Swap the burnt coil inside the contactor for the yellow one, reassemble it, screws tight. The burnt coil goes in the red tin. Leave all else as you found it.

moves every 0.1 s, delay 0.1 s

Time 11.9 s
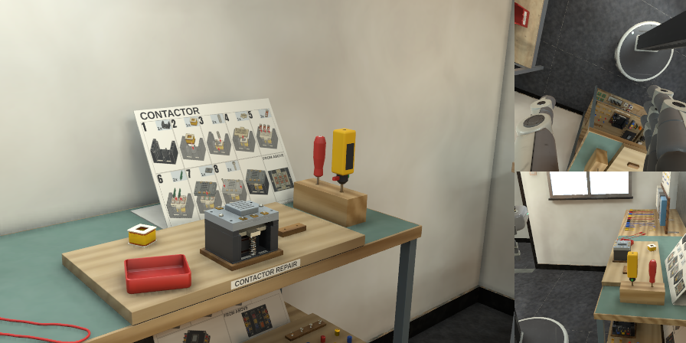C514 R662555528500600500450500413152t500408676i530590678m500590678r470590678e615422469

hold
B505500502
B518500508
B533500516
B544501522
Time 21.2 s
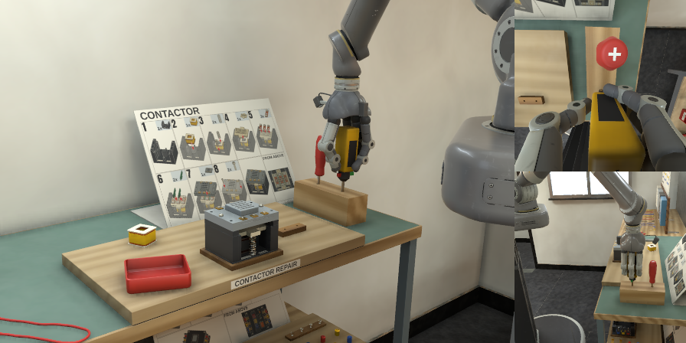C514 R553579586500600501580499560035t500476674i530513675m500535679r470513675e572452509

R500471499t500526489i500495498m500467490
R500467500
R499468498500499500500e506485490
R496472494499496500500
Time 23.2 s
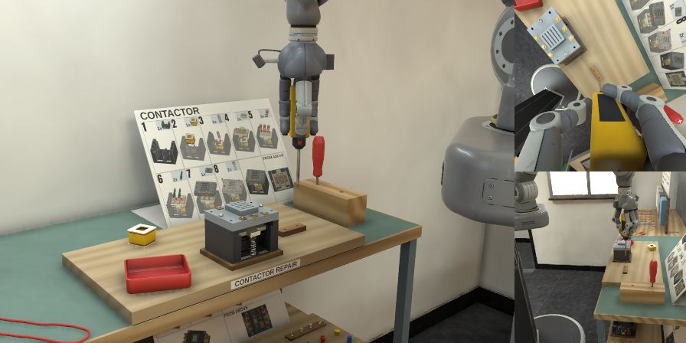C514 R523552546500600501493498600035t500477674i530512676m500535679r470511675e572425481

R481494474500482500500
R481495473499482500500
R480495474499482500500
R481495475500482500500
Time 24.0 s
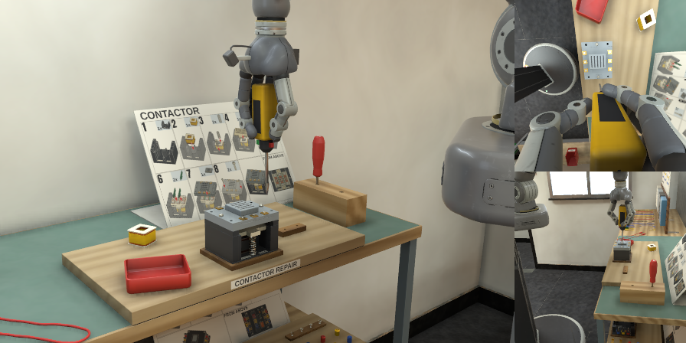C514 R506549523499600501442499582035t500477674i530512676m500535679r470511675e569421473

R495503494500495501500
hold
hold
hold
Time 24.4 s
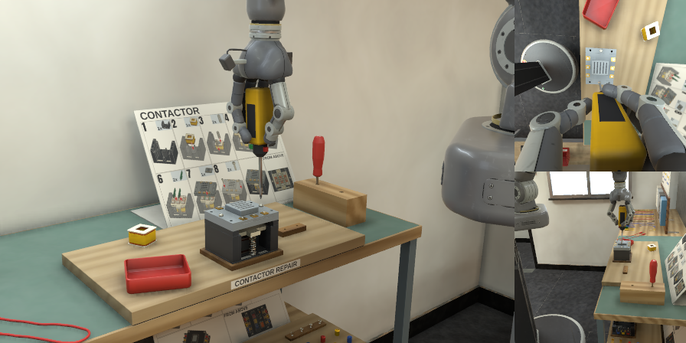C514 R504550521499600501437498578035t500477674i530512675m500535679r470511675e568421473

hold
R501502499
R501505499
R501508500
R500510500
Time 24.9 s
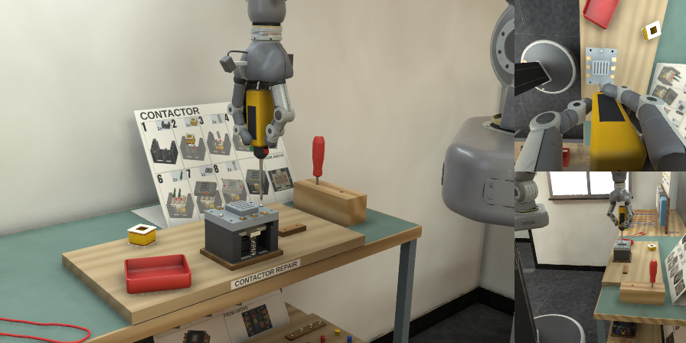C514 R504551521499600501437498578035t500477674i530512675m500535679r470511675e568421474

R500510500
R501508500
Rt500524490i500499500m500464487
Rt500526488i500494497m500474494r500494497
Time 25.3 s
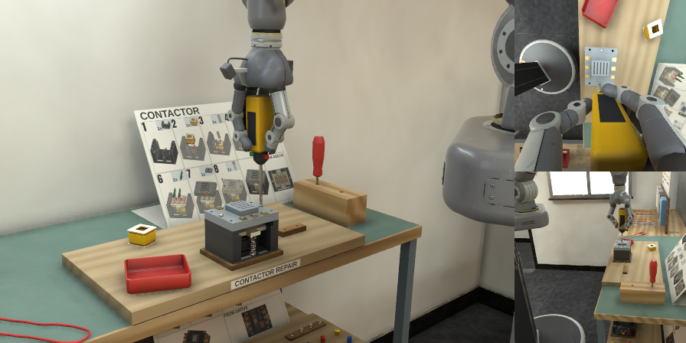C514 R504554521498600501437498578035t500477674i530511675m500535679r470511675e567422475

R500506500
hold
hold
R500505500
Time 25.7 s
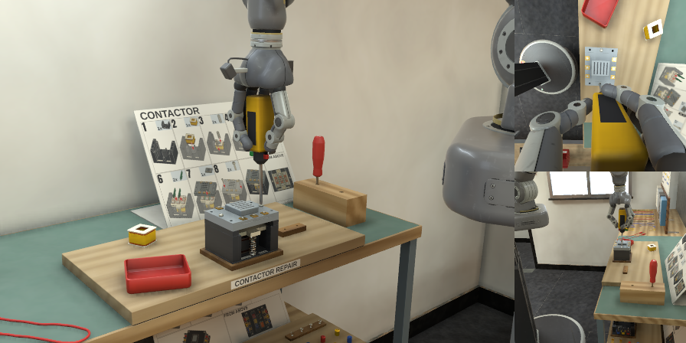C514 R504554521498600501437498578035t500477674i530510674m500536679r470510674e567422475

Ri500496499m500473493r500497499
hold
hold
hold
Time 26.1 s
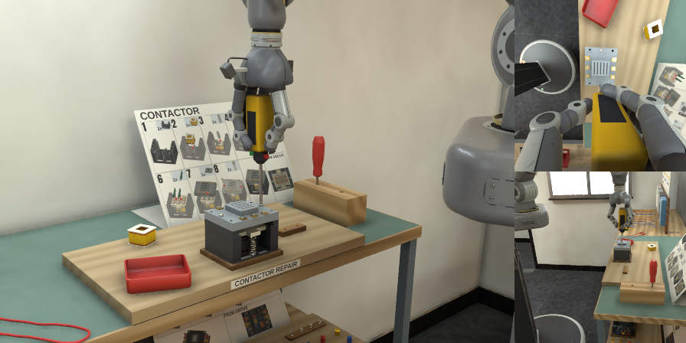C514 R504554521498600501437498578035t500477674i530510674m500536679r470510674e567422475

hold
hold
hold
hold
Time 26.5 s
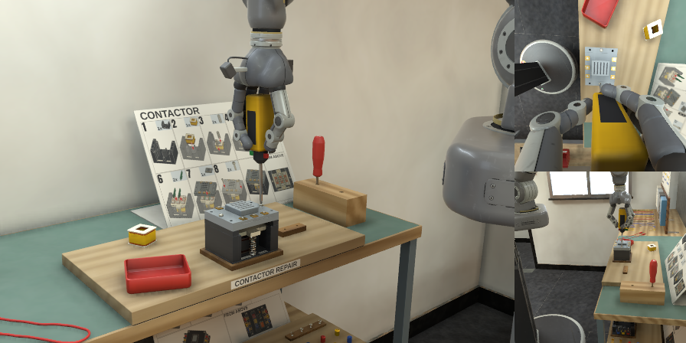C514 R504554521498600501437498578035t500477674i530510674m500536679r470510674e567422475

R501506500
hold
hold
R500506499
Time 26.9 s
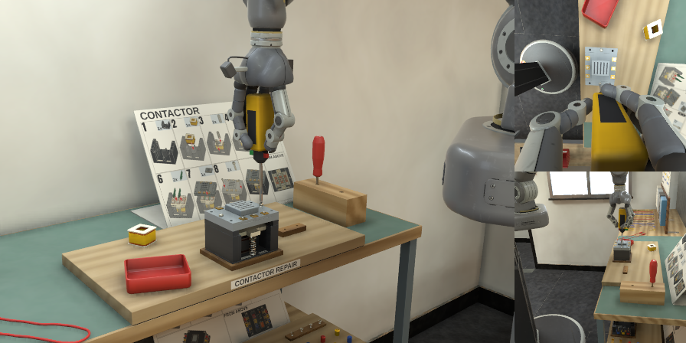C514 R504553521498600501437498578035t500477674i530510674m500536679r470510674e567422475

hold
R500506500
hold
hold
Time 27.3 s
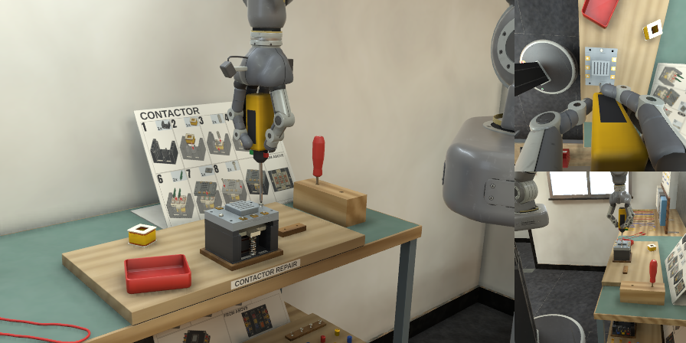C514 R504553521498600501437498578035t500477674i530510674m500536679r470510674e567422475

R501506500
hold
hold
hold
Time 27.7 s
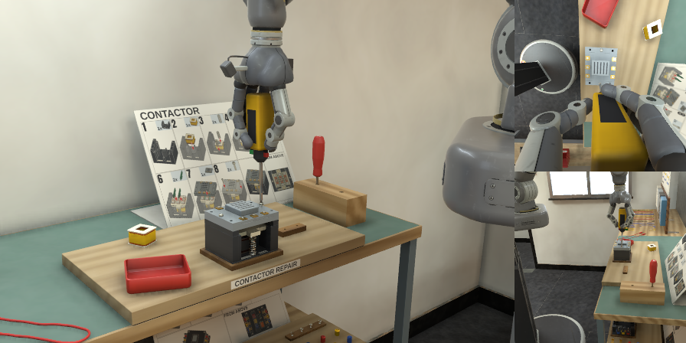C514 R504553521498600501437498578035t500477674i530510674m500536679r470510674e567422475

hold
hold
hold
hold
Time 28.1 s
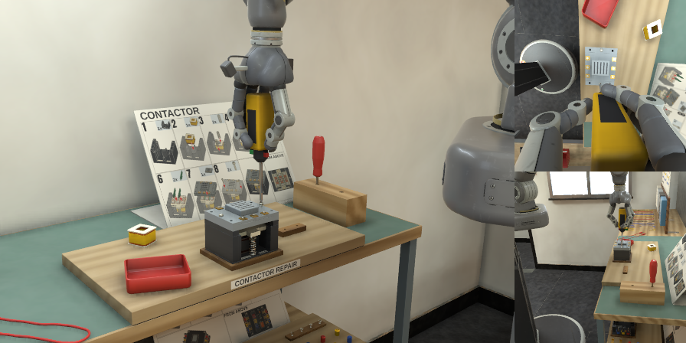C514 R504553521498600501437498578035t500477674i530510674m500536679r470510674e567422475

hold
hold
Ri500497499m500472493r500498500
hold
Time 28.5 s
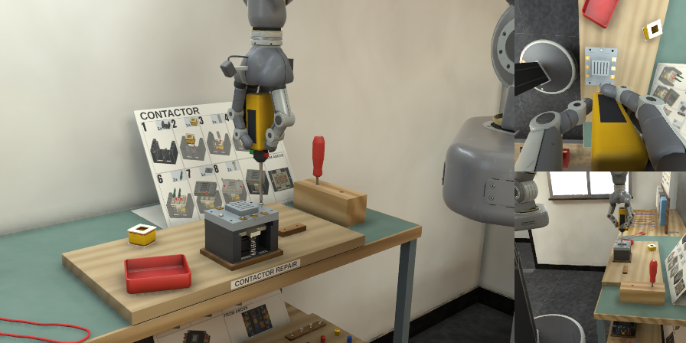C514 R504553521498600501437498578035t500477674i530510674m500536679r470510674e567422475

hold
hold
hold
hold
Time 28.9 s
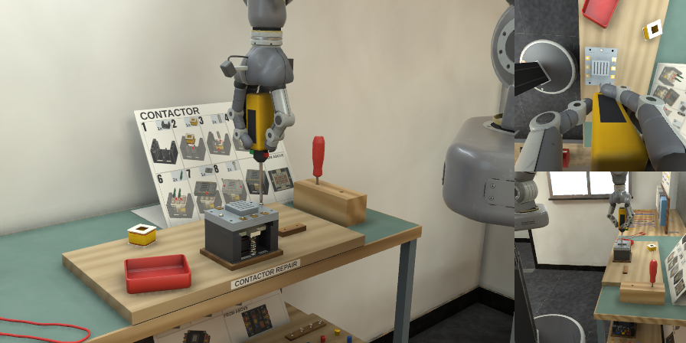C514 R504553521498600501437498578035t500477674i530510674m500536679r470510675e567422475

hold
hold
hold
R500503500
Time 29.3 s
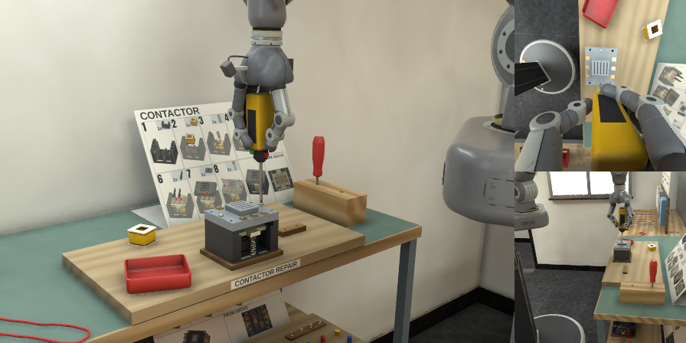C514 R504553521498600501437498578035t500477674i530510674m500536679r470510675e567422475

R500498499
R500492499
R499485499
R495482495
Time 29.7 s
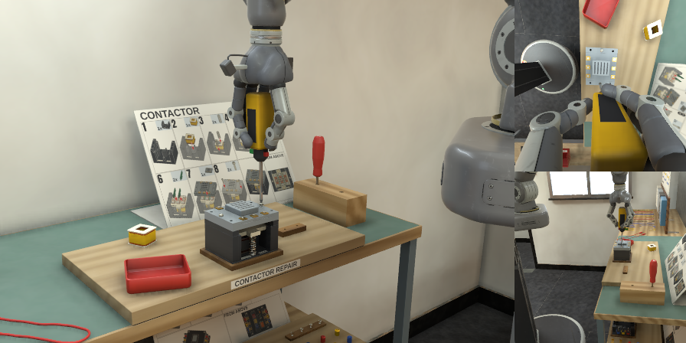C514 R504552521499600501437498578035t500477674i530510675m500536679r470510675e568422474

R489485489501500500500
R482493483
R478500478502499501500
R475505475
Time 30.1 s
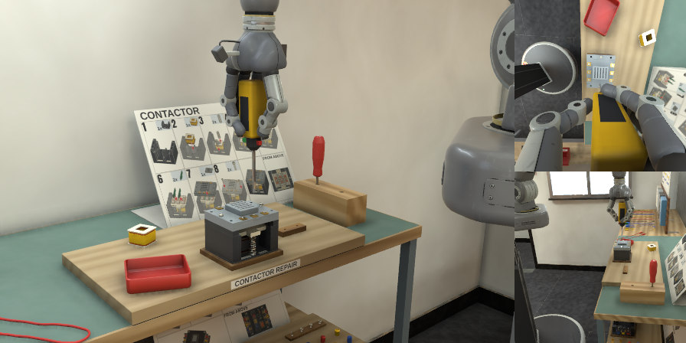C514 R499546516498600502437497578035t500477674i530510675m500536679r470510675e567420470

R473508474502500501500
R477509478502500501500
R484507484
R493502492501500501500
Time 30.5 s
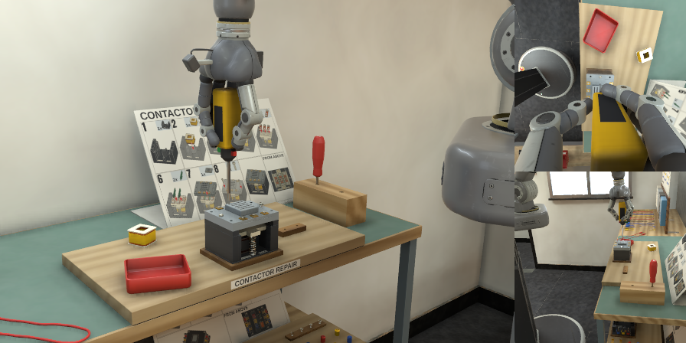C514 R488550506497600505437494577035t500477674i530510675m500536679r470510675e561421468

hold
hold
hold
R500500500
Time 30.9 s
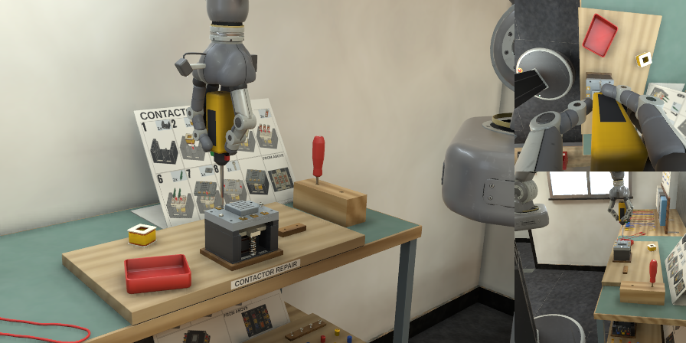C514 R486551504497600506437493577035t500477674i530510675m500536679r470510675e560421467

R499503500
R498507500
R498510501
R500512501
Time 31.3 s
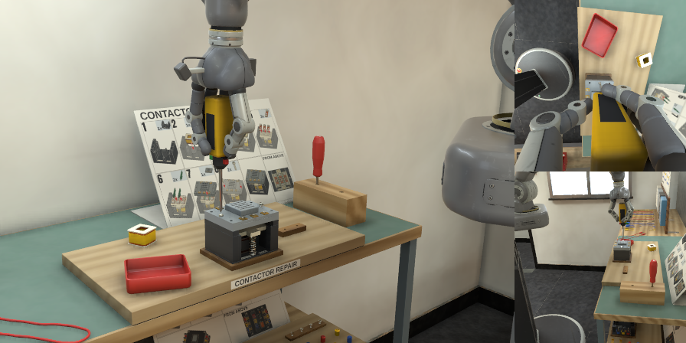C514 R485553504497600506437493577035t500477674i530510675m500536679r470510675e559422468

R500511500
R500512500
R500510500i500496498m500473494r500496498
R500508501
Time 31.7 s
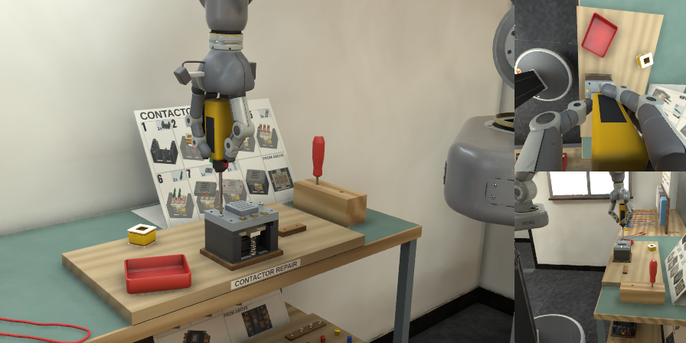C514 R485554504496600506437493577035t500477674i530510674m500536679r470510675e557423469

R500507501
R500506500
hold
hold
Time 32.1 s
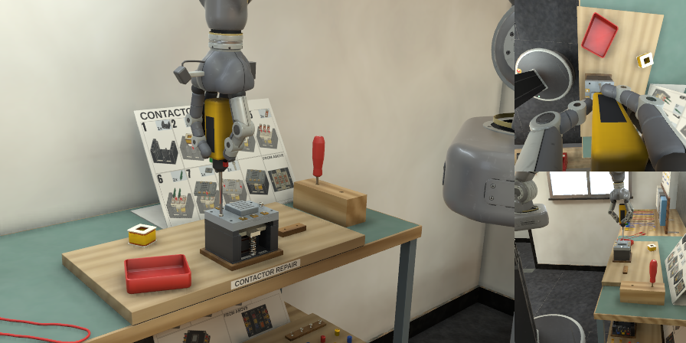C514 R485554504497600506437493577035t500477674i530510674m500536679r470509674e558423469

hold
R500506501
hold
R500506500
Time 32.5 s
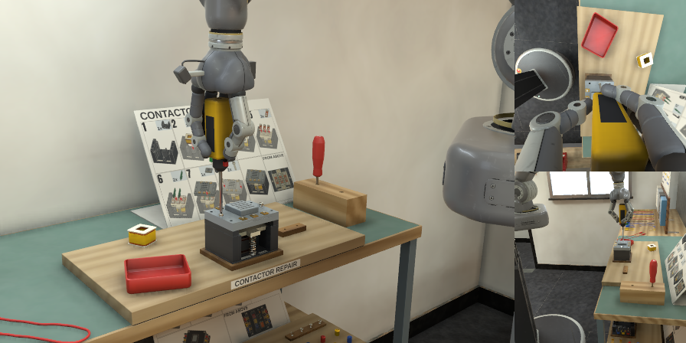C514 R485554504497600506437493577035t500477674i530510674m500536679r470509674e558423468

hold
hold
hold
hold
